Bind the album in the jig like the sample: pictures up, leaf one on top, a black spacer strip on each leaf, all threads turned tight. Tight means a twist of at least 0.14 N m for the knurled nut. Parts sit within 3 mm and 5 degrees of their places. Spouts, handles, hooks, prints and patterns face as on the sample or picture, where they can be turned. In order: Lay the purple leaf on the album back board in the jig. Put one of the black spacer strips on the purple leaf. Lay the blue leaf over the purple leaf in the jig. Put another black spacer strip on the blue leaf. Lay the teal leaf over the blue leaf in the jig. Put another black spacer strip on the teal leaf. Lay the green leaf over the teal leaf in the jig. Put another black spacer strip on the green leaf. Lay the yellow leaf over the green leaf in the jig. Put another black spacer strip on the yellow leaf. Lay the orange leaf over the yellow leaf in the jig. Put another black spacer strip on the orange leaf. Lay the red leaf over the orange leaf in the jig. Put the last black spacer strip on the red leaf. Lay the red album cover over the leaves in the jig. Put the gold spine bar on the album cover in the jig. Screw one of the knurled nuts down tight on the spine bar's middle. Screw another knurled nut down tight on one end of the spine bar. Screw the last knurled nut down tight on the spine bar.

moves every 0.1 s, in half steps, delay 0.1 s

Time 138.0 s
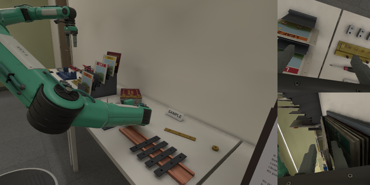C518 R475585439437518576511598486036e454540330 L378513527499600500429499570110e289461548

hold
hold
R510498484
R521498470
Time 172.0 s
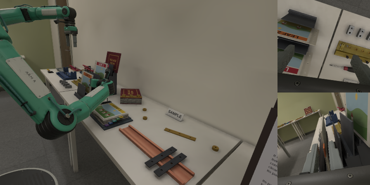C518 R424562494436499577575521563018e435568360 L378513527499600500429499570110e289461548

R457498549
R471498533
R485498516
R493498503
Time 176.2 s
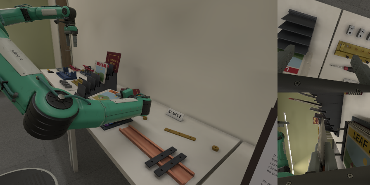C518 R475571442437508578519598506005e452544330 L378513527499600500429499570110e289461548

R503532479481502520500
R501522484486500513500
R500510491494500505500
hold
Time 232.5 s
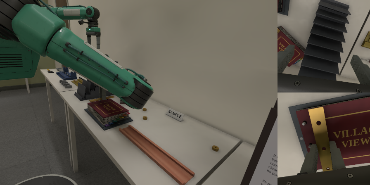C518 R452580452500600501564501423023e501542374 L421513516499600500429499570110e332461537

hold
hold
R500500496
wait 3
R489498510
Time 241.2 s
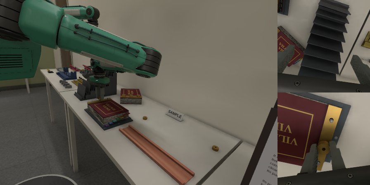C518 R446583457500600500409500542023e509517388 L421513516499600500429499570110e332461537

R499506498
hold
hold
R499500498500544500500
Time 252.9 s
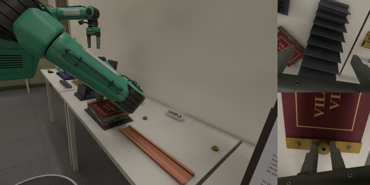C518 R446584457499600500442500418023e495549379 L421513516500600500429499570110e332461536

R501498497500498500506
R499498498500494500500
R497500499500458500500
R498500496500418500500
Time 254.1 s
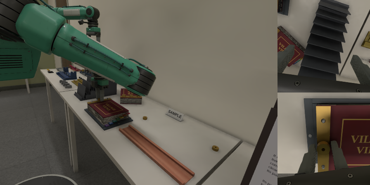C518 R446585457499600500583501444029e504534384 L421513516499600500429499570110e332461536

R499498498500396500500
R499498498500396500500
R499498498500396500500
R499498498500396500500
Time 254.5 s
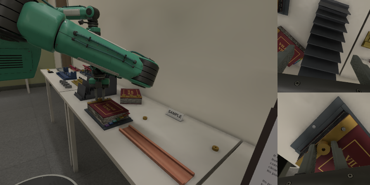C518 R446585457500600500598500519029e506526386 L421513516499600500429499570110e332461536

R499498498500396500500
R499498498500396500500
R499498498500396500500
R499496498500396500500
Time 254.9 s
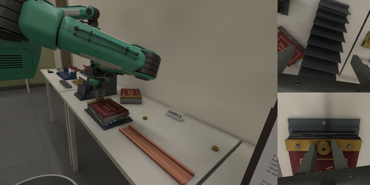C518 R446585457500600500556500583029e508520388 L421513516499600500429499570110e332461536

R499498498500396500500
R499498498500396500500
R499498498500396500500
R499498498498398501500
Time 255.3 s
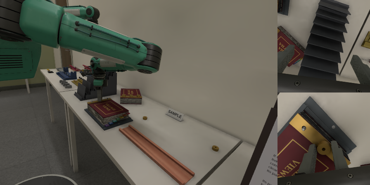C518 R446584457500600501481499598029e509513390 L421513516499600500429499570110e332461536

R499498498498396501500
R501498497500396500500
R501498497500396500500
R499498498500396500500e500470513
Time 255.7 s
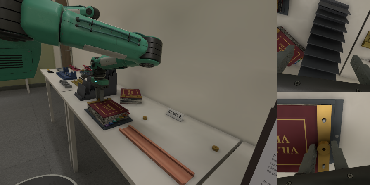C518 R446584457499600500417499556029e510508392 L421513516499600500429499570110e332461536

R499498498500396500500
R500498500500400500500
R499498498500434500500
hold
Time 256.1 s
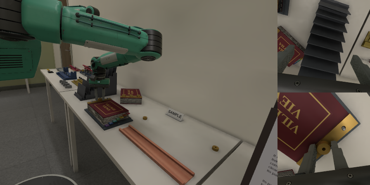C518 R446584457499600500401499486029e510502395 L421513516499600500429499570110e332461536

hold
R499500498500500500471
hold
hold
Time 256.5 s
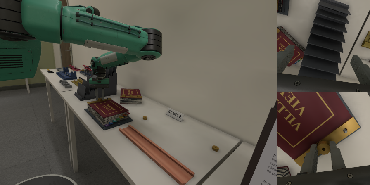C518 R446584457499600500402499481023e510501395 L421513516499600500429499570110e332461537

hold
R499500498502506499500
R499500498502540499500
R499500498500580500500
R499500498500600500500
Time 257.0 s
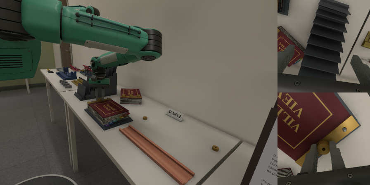C518 R446584457499600500400499494023e510502394 L421513516499600500429499570110e332461536

R499500498500604500500
R501500497500604500500
R499500498500606500500e500522491
R499500498500606500500
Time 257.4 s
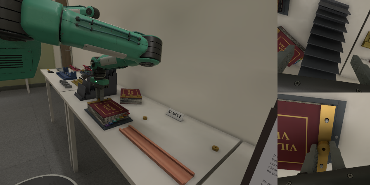C518 R446584457499600500423499564023e510508392 L421513516499600500429499570110e332461536

R499500498500604500500
R498500496500604500500
R498500496500604500500
R498500496500604500500
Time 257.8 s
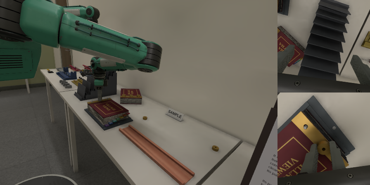C518 R446584457499600500492500600023e509513390 L421513516499600500429499570110e332461536

R498500496500604500500
R499500498500604500500
R499500498500604500500
R499500498502606499500e495526489
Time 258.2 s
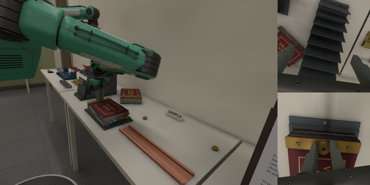C518 R446584457499600500572501569023e508522388 L421513516499600500429499570110e332461536

R500500496502604499500
R500500496500604500500
R500500496500604500500
R501500497500604500500
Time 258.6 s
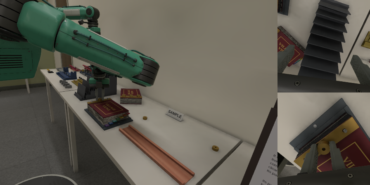C518 R446584457499600500600501508023e507526386 L421513516500600500429499570110e332461536

R501500497500604500500
R501500497500606500500
R501500497500604500500
R501500497500604500500
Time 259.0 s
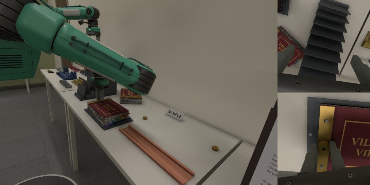C518 R446584457499600500576501434023e504534383 L421513516500600500429499570110e332461536

R500500496500604500500e483532492
R500500496500604500500
R500500496500604500500
R500500496499604498500
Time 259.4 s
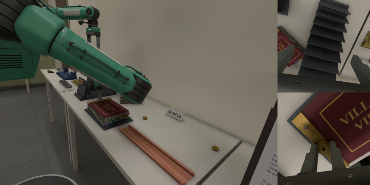C518 R446584457499600500507500400023e500541381 L421513516499600500429499570110e332461536

R500500496500600500500
R500500496500566500500
hold
R500500496500504500500
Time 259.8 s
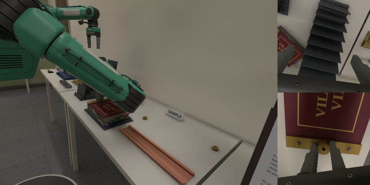C518 R446584457499600500444500417023e495549379 L421513516500600500429499570110e332461536

hold
hold
R501498497500500500500
hold
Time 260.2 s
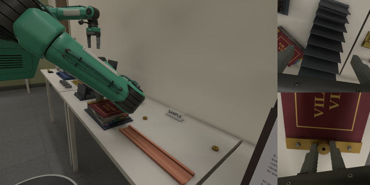C518 R446584457499600501442500419023e495549379 L421513516500600500429499570110e332461536

hold
hold
R501498497500498500510
R501498497500498500506
R499498498
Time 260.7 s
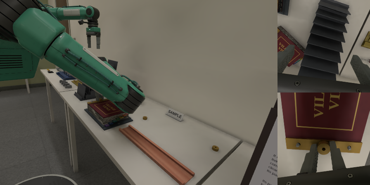C518 R446584457499600500441500419032e495549379 L421513516500600500429499570110e332461536

R499500498500466500500
R498500496499424498500
R499498498500402500500
R499498498500396500500
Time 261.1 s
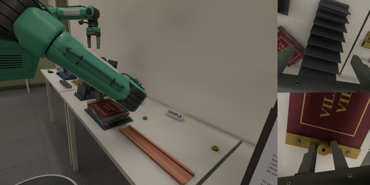C518 R446585457500600500465500406029e497546380 L421513516499600500429499570110e332461536

R499498498500396500500
R499498498500396500500
R499498498501396502500
R499498498501396502500
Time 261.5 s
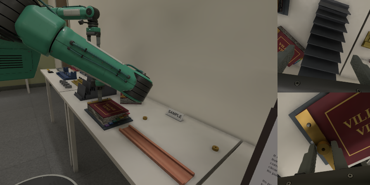C518 R446585457500600500542500409029e502538383 L421513516499600500429499570110e332461536

R499498498500396500500
R499498498500396500500
R499498498500396500500
R499498498500396500500
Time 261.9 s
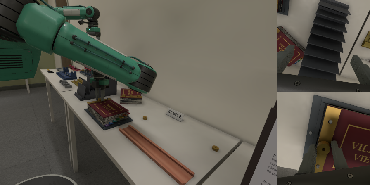C518 R446585457500600500594500465029e505530385 L421513516499600500429499570110e332461536

R501498497500396500500
R499498498500396500500
R499498498500396500500
R499498498500396500500
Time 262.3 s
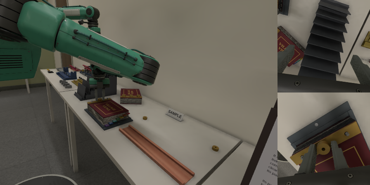C518 R446585457500600500591500542029e507523387 L421513516499600500429499570110e332461536

R499498498501396502500
R499498498500396500500
R501498497500398500500
R499498498500396500500
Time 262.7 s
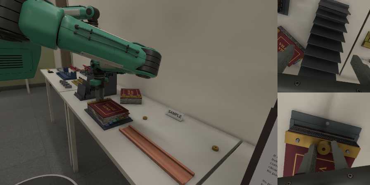C518 R446585457500600500534500594029e509517389 L421513516499600500429499570110e332461536

R499498498500396500500
R499498498500396500500
R500498500500396500500
R499498498499396498500
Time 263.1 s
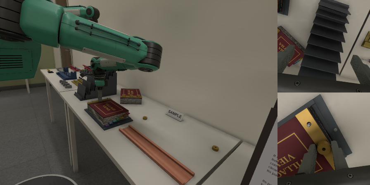C518 R446585457499600501458499591029e510511391 L421513516499600500429499570110e332461536

R499498498499396498500
R499498498500396500500e500470513
R501498497500396500500
R499498498500398500500
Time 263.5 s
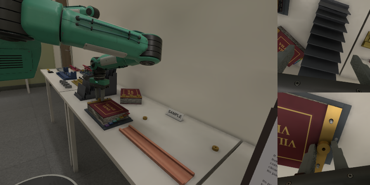C518 R446585457499600500406499534029e510505393 L421513516499600500429499570110e332461536

R499498498500428500500
R499498498500470500500
R498498496500494500500
R499498498500500500471
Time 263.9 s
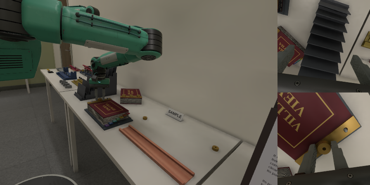C518 R446585457499600500401499483029e510501395 L421513516499600500429499570110e332461536

hold
hold
hold
hold
R499500498500530500500
